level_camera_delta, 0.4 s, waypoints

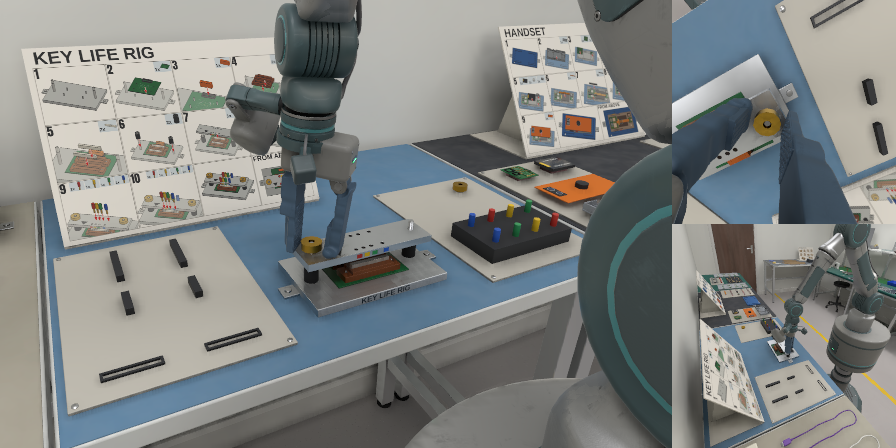R -41 331 600, -8 100 3, -96 -9 28, 36. Base. Camera 396, 1 45 89, 100 -2 0

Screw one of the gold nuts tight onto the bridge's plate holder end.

R503500484500393500500 B500500500
